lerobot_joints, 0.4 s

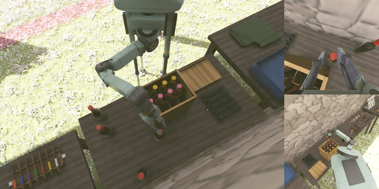R joints 44 94 -62 96 -83 83 2, 797 122 1037, 33 45 -83, 80 -60 -1, 34. Torso joints 613. Base. Camera 960 98 1860, -38 -10 -92, -12 99 -6
{"j1.pos": 44.4, "j2.pos": 94.1, "j3.pos": -62.2, "j4.pos": 96.3, "j5.pos": -83.0, "j6.pos": 83.2, "j7.pos": 1.9, "grip.pos": 28, "t1.pos": 613.2, "forward.pos": 0.0, "left.pos": 0.0, "turn_left.pos": 0.0}

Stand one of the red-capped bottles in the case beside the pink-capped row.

{"j1.pos": 44.1, "j2.pos": 92.0, "j3.pos": -63.6, "j4.pos": 96.6, "j5.pos": -85.7, "j6.pos": 81.9, "j7.pos": 1.8, "grip.pos": 28, "t1.pos": 613.6, "forward.pos": 0.0, "left.pos": -0.1, "turn_left.pos": 0.0}
